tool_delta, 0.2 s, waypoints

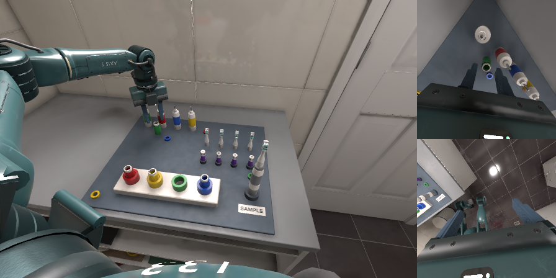R 413 144 107, 0 100 0, 88 0 -48, 110. L -194 404 561, 0 100 0, 90 0 43, 40. Base. Head 29 42. Camera 485, 0 67 74, 100 0 0

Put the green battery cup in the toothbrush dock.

L499501517500500500500 B500500500 E499500
